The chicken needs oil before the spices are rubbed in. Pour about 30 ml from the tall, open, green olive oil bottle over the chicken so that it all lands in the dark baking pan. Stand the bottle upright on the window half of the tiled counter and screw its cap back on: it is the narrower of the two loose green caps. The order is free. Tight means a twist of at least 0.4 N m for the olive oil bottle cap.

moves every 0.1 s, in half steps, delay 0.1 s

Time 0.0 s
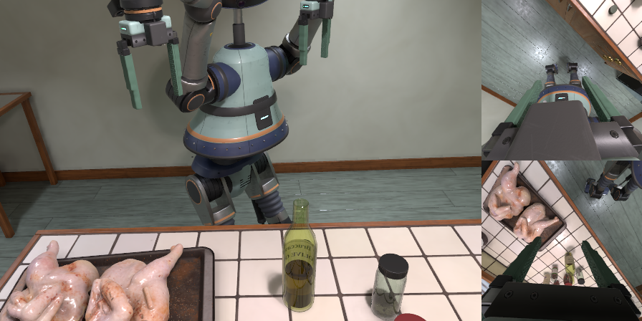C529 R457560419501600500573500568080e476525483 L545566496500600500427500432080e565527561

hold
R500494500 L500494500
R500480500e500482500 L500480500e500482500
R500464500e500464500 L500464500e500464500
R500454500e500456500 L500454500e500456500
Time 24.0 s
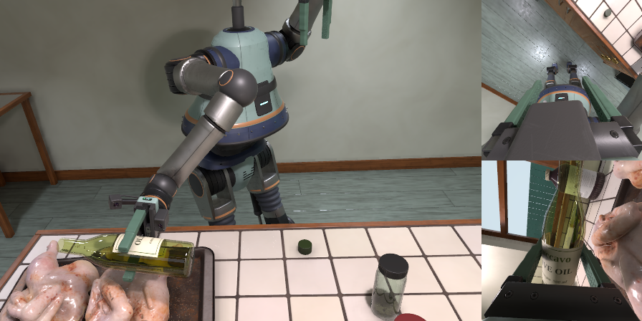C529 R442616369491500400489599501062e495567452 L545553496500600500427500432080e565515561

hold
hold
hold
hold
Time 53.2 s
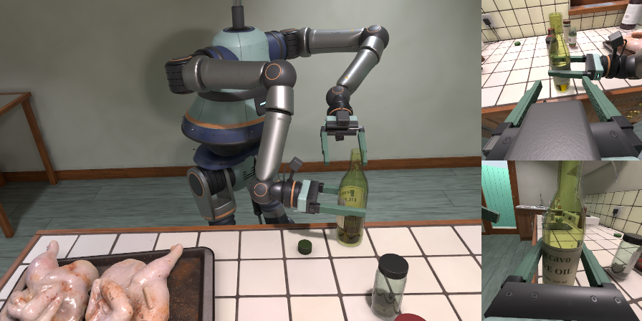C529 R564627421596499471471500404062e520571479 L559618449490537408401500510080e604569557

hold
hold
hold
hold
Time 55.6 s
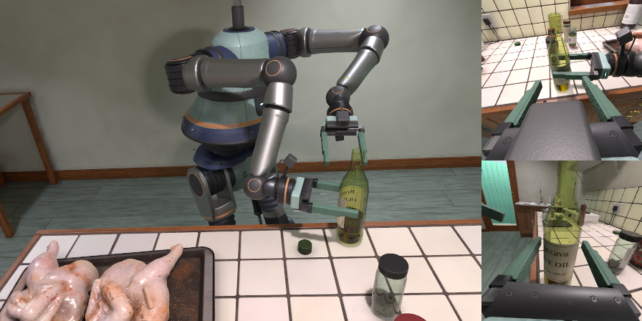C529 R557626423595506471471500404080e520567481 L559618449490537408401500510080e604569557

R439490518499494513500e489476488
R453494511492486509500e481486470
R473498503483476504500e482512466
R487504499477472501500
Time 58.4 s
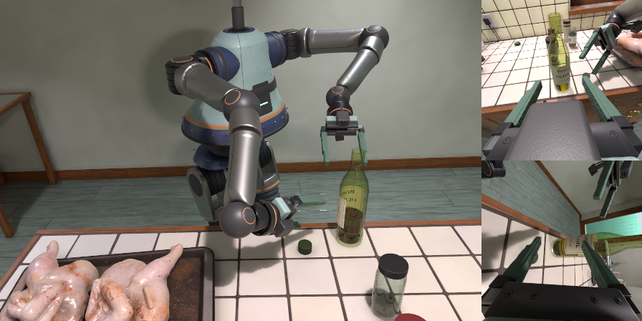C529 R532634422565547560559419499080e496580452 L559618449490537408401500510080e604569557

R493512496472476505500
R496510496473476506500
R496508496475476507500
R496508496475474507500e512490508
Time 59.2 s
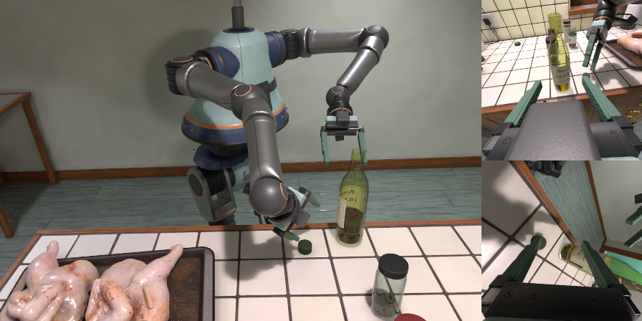C529 R530639421537574556555434551080e502578457 L559618449490537408401500510080e604569557

R497506497478470504500
R498506496480470504500
R498506496479470503500
R497504497479470503500
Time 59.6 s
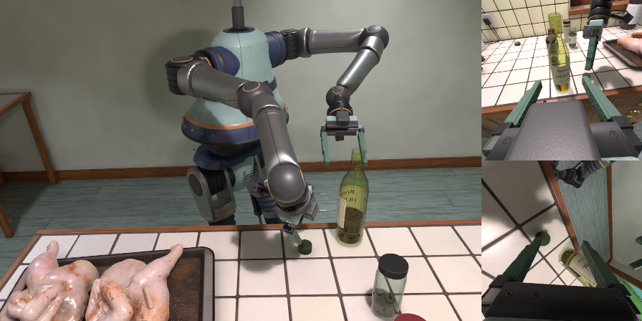C529 R530640420522584550543446572080e506578460 L559618449490537408401500510080e604569557

R497502497477470501500
R498502496477470501500 L500504494
R500502494479470500500e527492532 L497510479
R500502494477470499500 L496516462
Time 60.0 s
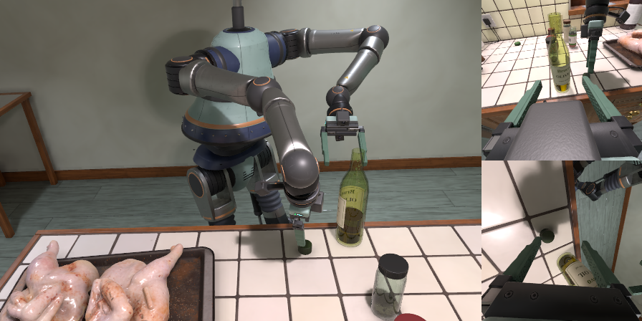C529 R529641419511592539525460588080e512576467 L559618448490537408401500510080e603570556

R498502493477470499500 L497520449
R500502494476472500500 L495524442
R500502494476472500500 L495526437
R498500496479476500500 L497522444
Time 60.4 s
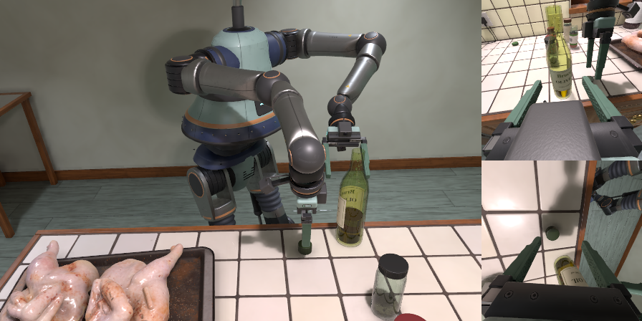C529 R529641418505597524504476597080e518576476 L558623437490537408401500511080e598575547

R498500496483482501500e517496532 L497516458
R495500493487488502500e508472518 L497514468e487508488
R494500495489490501500e498430506 L498512469e478512480
R501500499489484501500e493420507 L498516463e473512473
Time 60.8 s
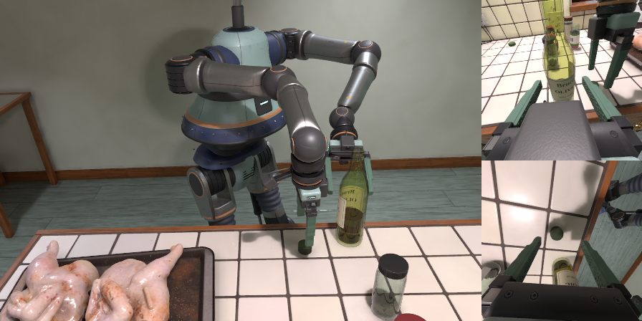C529 R529641417502599512492488599080e520569480 L558627428490537408401500511080e592578541

R506498500485480502500e498440514 L496518453
R503500500486482504500e498458517 L496518453
R501500499490488502500e497468513 L498514463
R500500497493492502500 L499510477
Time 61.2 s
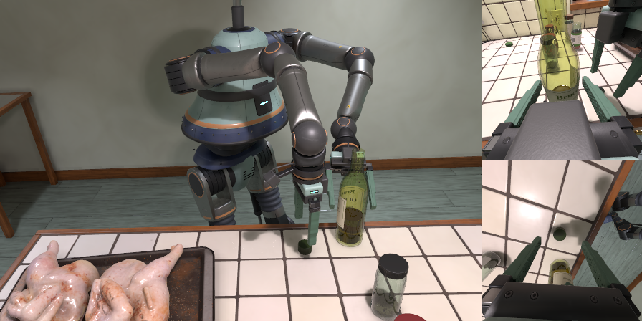C529 R529641416500600502480498598080e519558482 L557630418490538408401500510080e585581535

L499504489
hold
R500500500
hold
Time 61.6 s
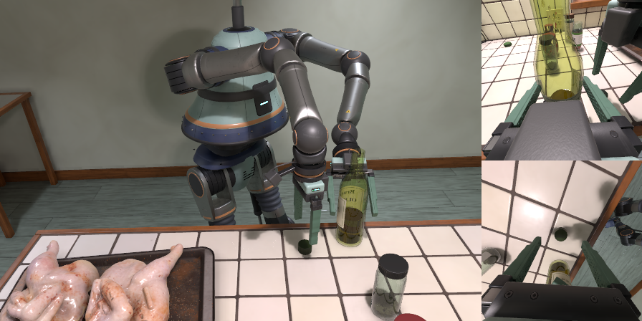C529 R529641416500600500477500597080e520558483 L557631416490538408401500510080e584582534

R500508500500500500476e497496497 L500500500500500500460
R500524500 L500500500499500499460
R500538497499500499500 L500500500499500499460
R500550497 L500500500500500500460
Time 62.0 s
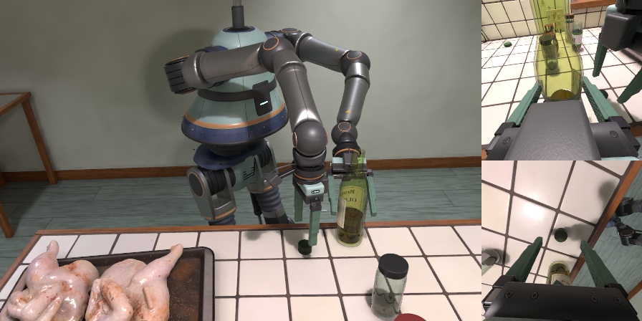C529 R529644416500600500477500597066e520560482 L557631416491537408401501510067e584582534

R500552497 L500500500500500500460
R501544499 L500500500500500500490
R501530499 L500500500500500500490
L500500500500500500490
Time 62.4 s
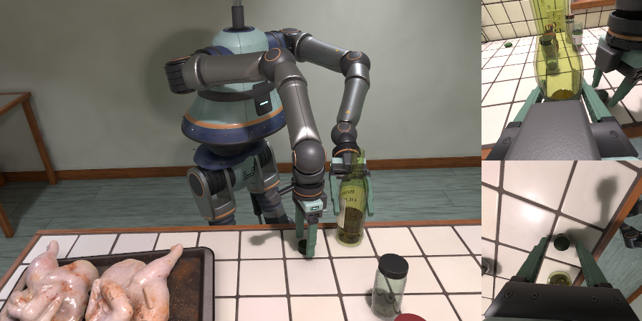C529 R529654415500600500477500597056e520565480 L557631416491537408401501510063e584582534

hold
hold
hold
hold
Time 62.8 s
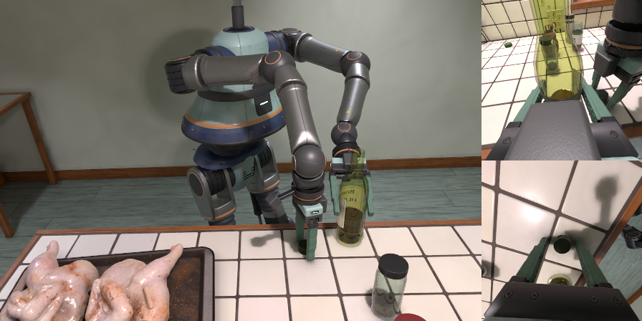C529 R529655415500600499477501597056e520565480 L557631416491537408401501510063e584582534

R499500501500500500460
R500500500500500500460
R500500500500500500460
R500500500500500500460
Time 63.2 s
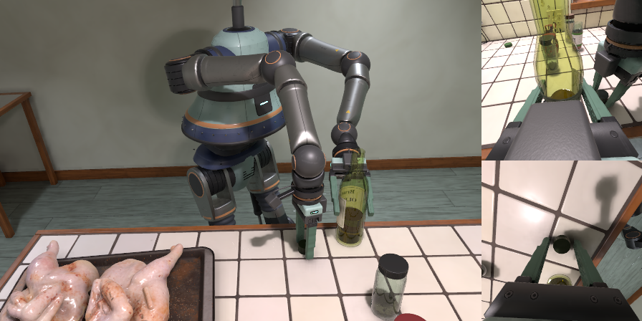C529 R529655415500600499477501597038e520565480 L557631416491537408401501510063e584582534

R500500500500500500466
hold
hold
hold
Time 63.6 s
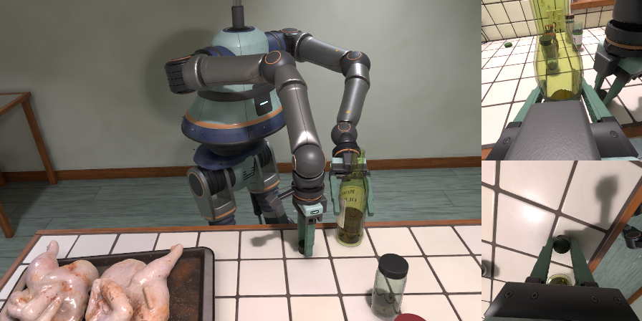C529 R529655415500600499477501597031e520565480 L557631416491537408401501510063e584582534

R500488500500494500500
R501470501500488500500
R503452500500480500500
R503440500500474500500e495462506
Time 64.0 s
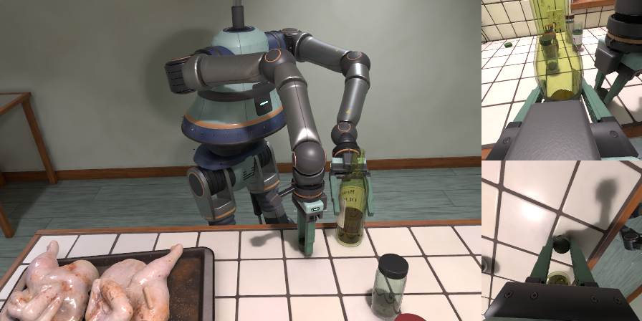C529 R530651415500600499471501596031e520562481 L557631416491537408401501510063e584582534

R504428501500468500500e492454509
R506420502500464500500
R507414501501462501500
R506414500501462501500e485452505
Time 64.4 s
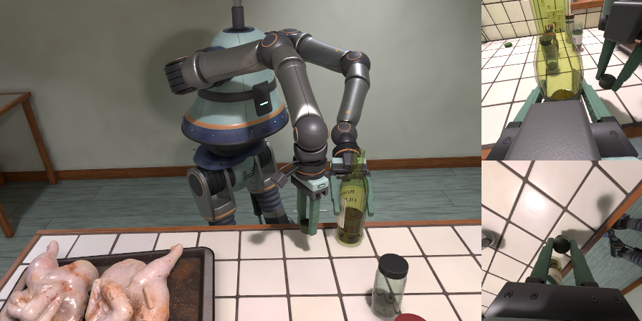C529 R531635416501600499449501586031e518553484 L557631416491537408401501510063e584582534

R506416500500462500500e482450505
R506418502501464499500e483458507
R506418502501464501500e483466504
R506414500500462500500
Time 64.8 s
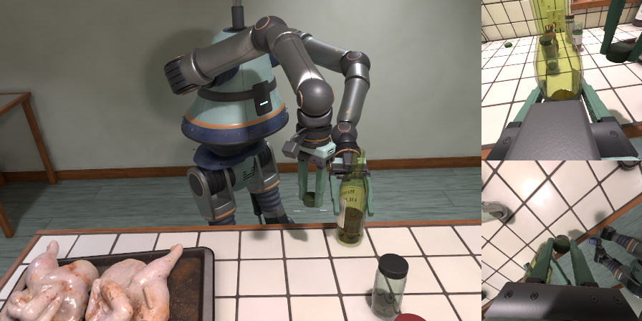C529 R532617416501600499427501568031e514543485 L557631416491537408401501510063e584582534

R506414500500462500500
R506416500500464500500
R507418501500462500500
R510424504501462501500
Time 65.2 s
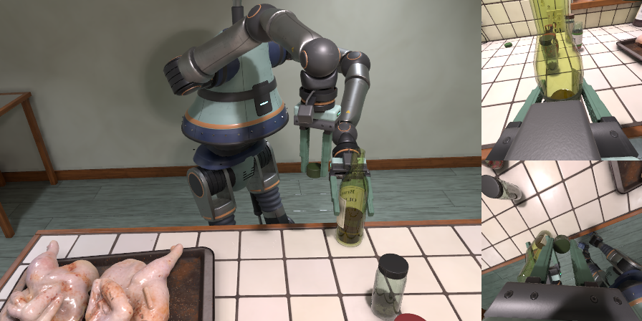C529 R533598416500600499411501545031e511537485 L557631416491537408401501510063e584582534

R522440506500464500500
R533460508501464499500
R548480513501462499500e495504485
R556498515500462500500e505516486
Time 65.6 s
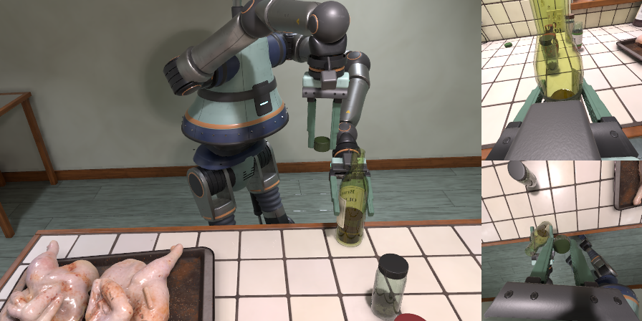C529 R538586418501600499402501518031e508536482 L557631416491537408401501510063e584582534

R560504516500462500500
R562506518500464500500
R552504514500470500500
R545504513501474499500
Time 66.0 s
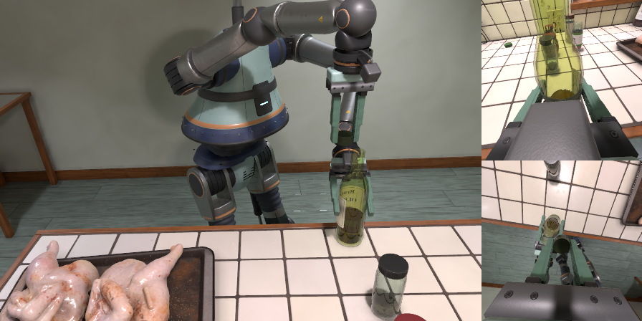C529 R551587421500600499400500491031e510543478 L557631416491537408401501510063e584582534

R533502508501480499500
R523502504500486500500
R511502502
hold
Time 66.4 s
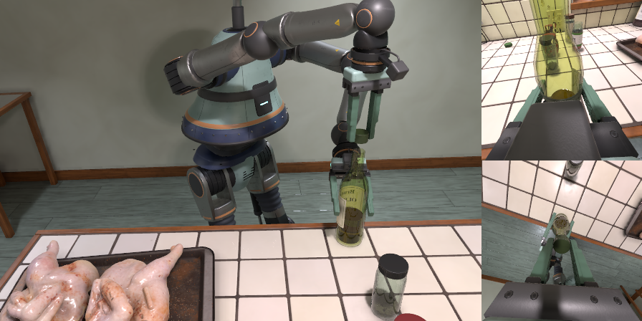C529 R557588423500600499403500477031e509548472 L557631416491537408401501510063e584582534

hold
R500500500
R500502500
R499510501500500497500
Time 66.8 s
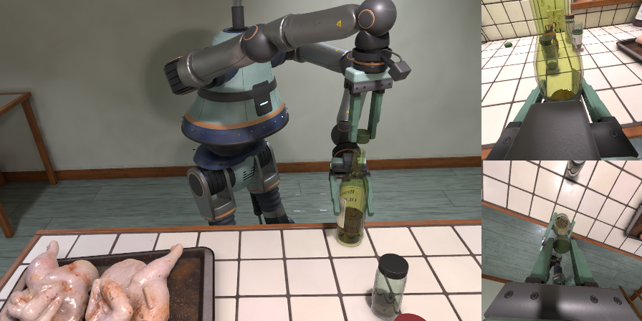C529 R557588423500600499403500478031e509548473 L557631416491537408401501510063e584582534

R497522503e521486540
R496524504e520492534
R496522502
R497516500
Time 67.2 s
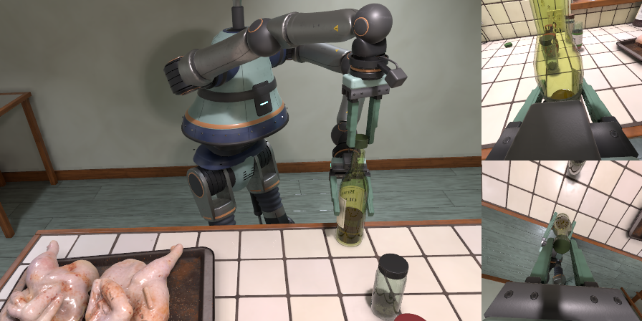C529 R557592424501600499403501478031e513546480 L557631416491537408401501510063e584582534

R500514500
R500514500
R500514500
hold
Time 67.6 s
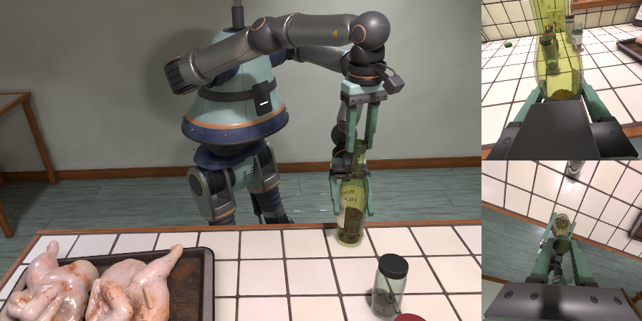C529 R556594424502600499403501478031e514545481 L557631416491537408401501510063e584582534

hold
R501510499504506501500
R501504499503512500500
R501504499503522500500
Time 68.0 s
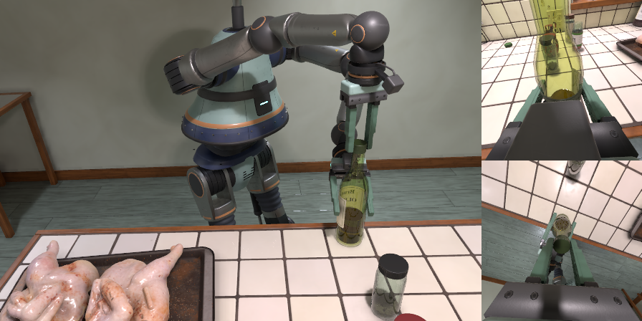C529 R557594424502600499402501480031e513546480 L557631416491537408401501510063e584582534

R500504500501530501500
R499506499501534501500
R500504500500536500500
R500506500500534500500
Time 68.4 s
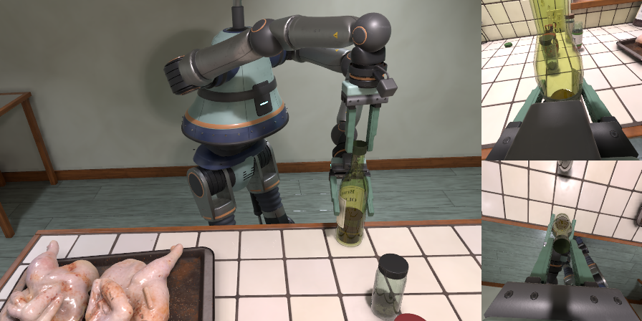C529 R557595423501600500400501502031e514547480 L557631416491537408401501510063e584582534

R500506500500528500500
R500504500500516500500
hold
hold
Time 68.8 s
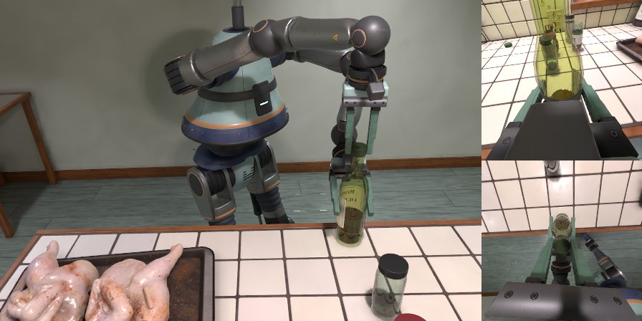C529 R557596424501600500402501519031e514547481 L557631416491537408401501510063e584582534

hold
R500506500
R500512500
R500512500
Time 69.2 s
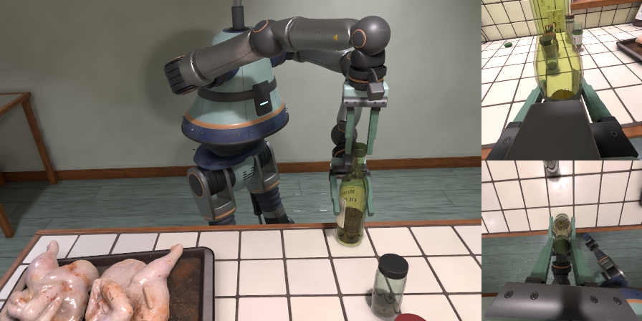C529 R557596424501600500402501519031e515548481 L557631416491537408401501510063e584582534

R499510501500504500500
R499508501501520499500
R500508500501542499500
R500508500503568500500e499502501
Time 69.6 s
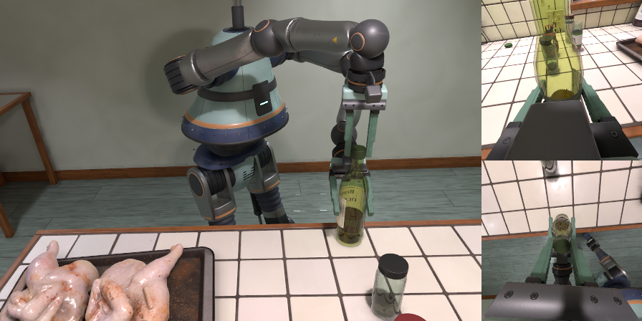C529 R556597424501600499404502528031e515548482 L557631416491537408401501510063e584582534

R501508501501590499500e501500501
R500508500501602499500e503502503
R500508500503602497500
R500508500503604497500
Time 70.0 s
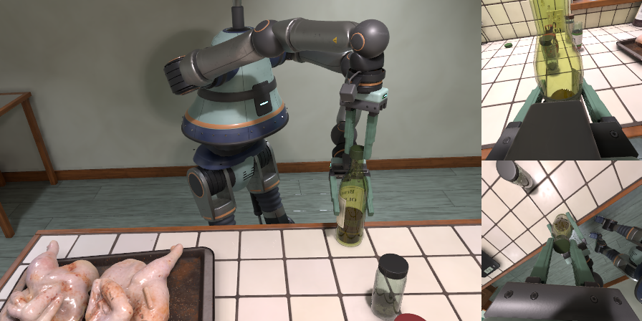C529 R556597424501600499441501581031e516548482 L557631416491537408401501510063e584582534

R501506501501604499500
R501506501501604499500
R501506501501604499500e503502503
R501506501501602499500
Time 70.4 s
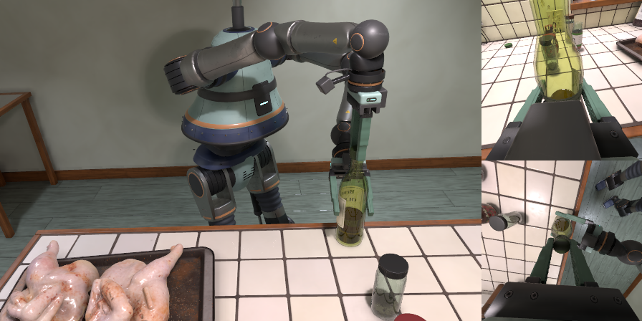C529 R556597424501600499513501599031e516550483 L557631416491537407401501510063e584583534

R503506500501604499500
R503506500501604499500
R501506501501604499500e502500504
R501504501501602499500
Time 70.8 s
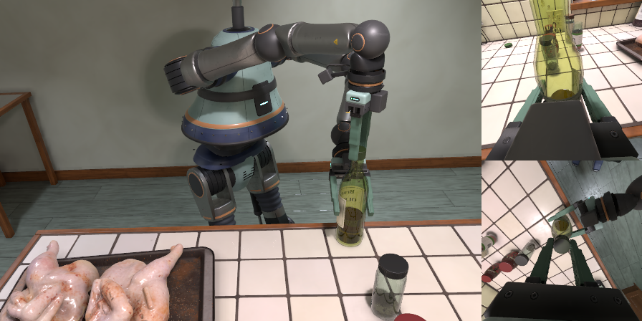C529 R556598424501600499577500563031e517550483 L557631416491537408401501510063e584583534

R503504500501606499500
R503504500501604499500
R503504500500604497500
R503504500500604497500e502498504
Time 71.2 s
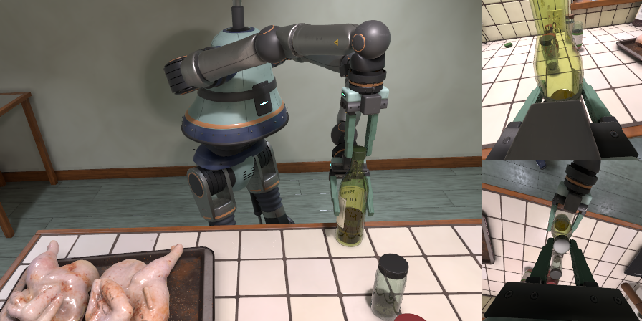C529 R557598424501600500600499492031e517552483 L557631416491537408401501510063e584583534

R503504500501602499500
R501504499501602499500
R501502499500604497500
R501502499500604497500
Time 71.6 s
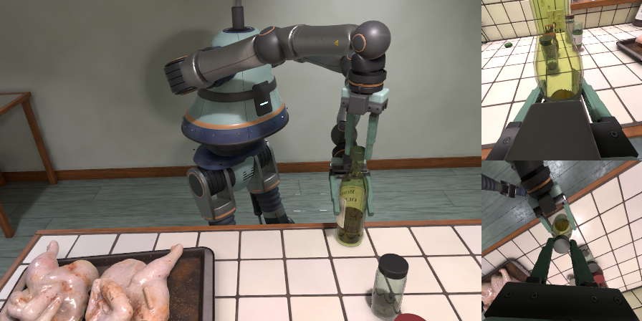C529 R557598424501600500568499426031e517552482 L557631416491537408401501510063e584582534

R501502499501604499500e500500500
R501502499501602499500
R501502499500602497500
R501502499500606497500
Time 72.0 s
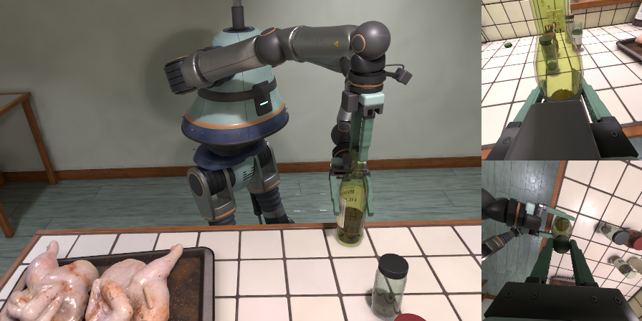C529 R557598424501600500499500400031e518553482 L557631416490537408401501511063e584582534

R501502499501602499500e500500500
R500500500503584500500
R499500501501562501500
R499500501501536501500
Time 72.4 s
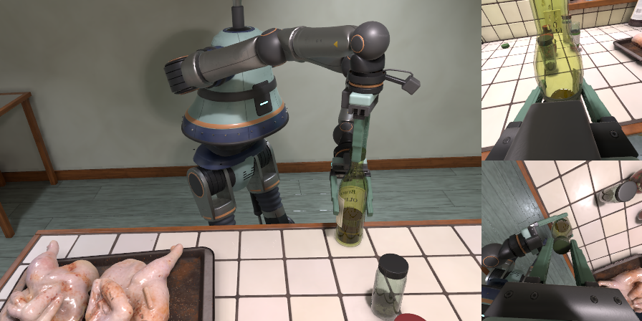C529 R557598423502600499441501420032e518553482 L557631416488537408401501513062e584582534

hold
hold
R499500501501506499540 L503500497500496500518
R499500501501506499540
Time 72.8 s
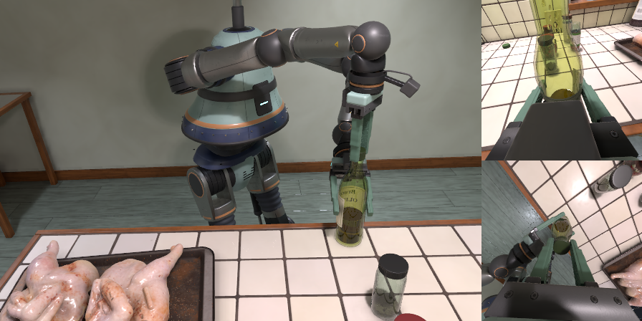C529 R557598423501600499433500425031e518553482 L557631417489537408401501513062e584583534

R499500501500502500540
R500500500500500500537
R500500500
hold
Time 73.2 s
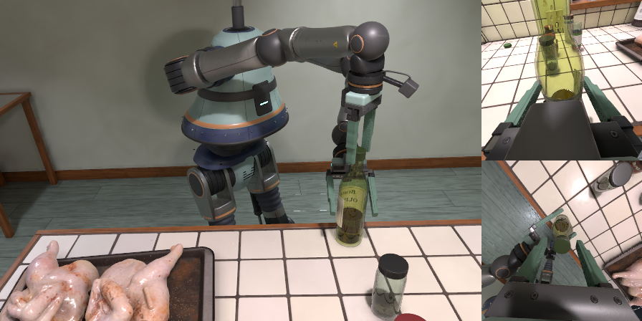C529 R557598424502600499432501427065e518553483 L557631416490537408401501511080e584583534

hold
hold
hold
hold
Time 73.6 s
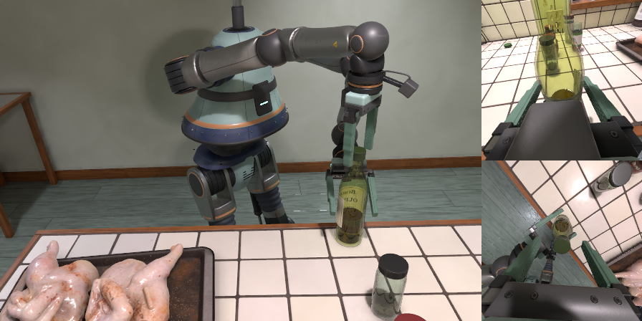C529 R557598424502600500432501427080e518553483 L557631416490537408401501511080e584583534

hold
Re496490499
Re491480498
R500500500e490476496
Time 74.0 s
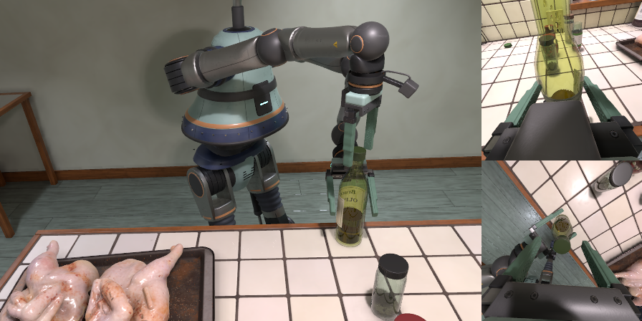C529 R557598424502600500432501427080e517551483 L557631416490537408401501511080e584583534

Re490478496
Re491482495
Re490482494
Re488482492
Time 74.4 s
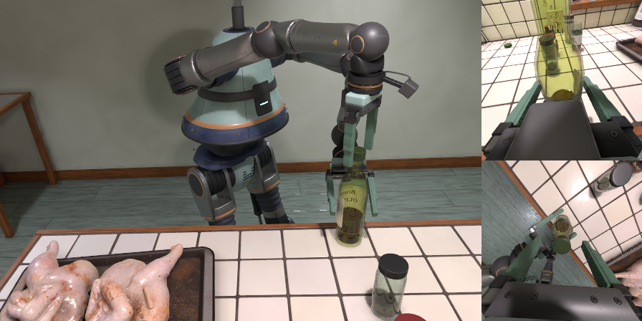C529 R557598424502600500432501427080e515547482 L557631416490537408401501511080e584583534

Re487480491
Re487482491
R499488501 L502496513
R496470502 L503490527
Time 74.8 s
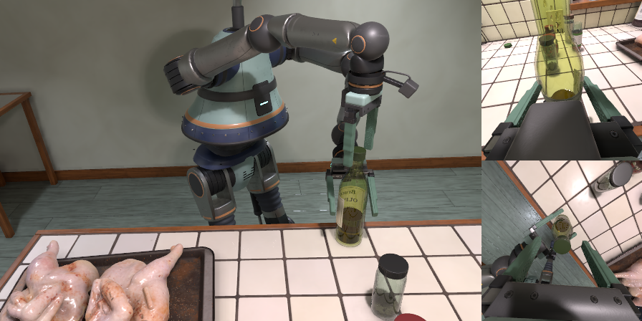C529 R557598424502600500432501427080e512544480 L557631416490537408401501511080e585582535

R483452504 L504482544
R466440505501500501500 L506478556
R442444508 L508474563
R416458511 L508474566
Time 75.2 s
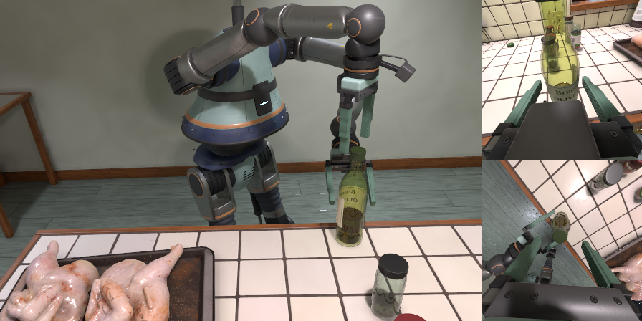C529 R552587424502600500432501427080e510537483 L558627427490537407401501511080e594578543

R409468515e472434555 L505472566e538468544
R419474513e470444540 L507476562
R438482509e478464528 L506480548
R458488505e487480518 L504488535501500501500
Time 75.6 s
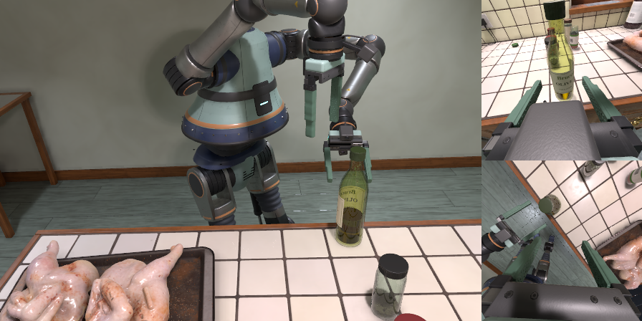C529 R534581427502600500432501427080e504525493 L560621440490536407401501511080e601573552

R476492503 L503494521
hold
L500500500
hold
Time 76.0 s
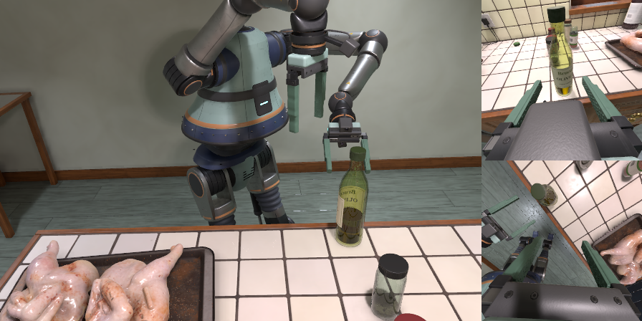C529 R530579428502600500432501427080e503524494 L560620444490537408401500511080e602571554

hold
hold
hold
hold
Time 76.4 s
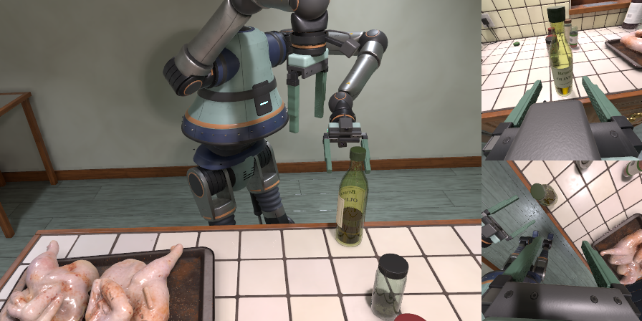C529 R530579428502600500432501427080e503524494 L560620444490537408401500511080e602571554

hold
hold
hold
hold
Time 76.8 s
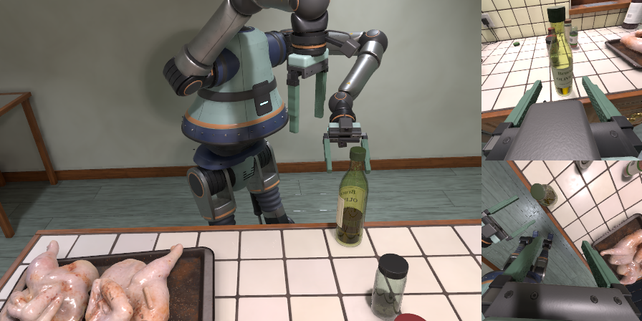C529 R530579428502600500432501427080e503524494 L560620444490537408401500511080e602571554

hold
hold
hold
hold
